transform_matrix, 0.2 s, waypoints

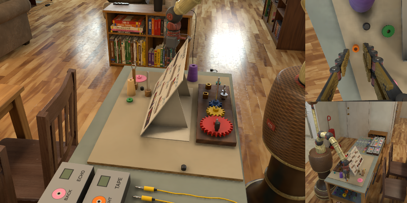R 507 -505 64, 0 0 -100, 50 86 0, 32. Base. Camera 886 885 751, -16 -83 -53, -98 19 0
matrix: -0.864 0.504 -0.003 0.507 0.504 0.864 0.002 -0.505 0.003 0.000 -1.000 0.064; gripper: 0.032
base: 0.000 0.000 0.000

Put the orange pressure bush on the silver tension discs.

matrix: -0.868 0.497 -0.002 0.506 0.497 0.868 0.001 -0.506 0.002 0.000 -1.000 0.051
base: 0.001 0.000 0.000
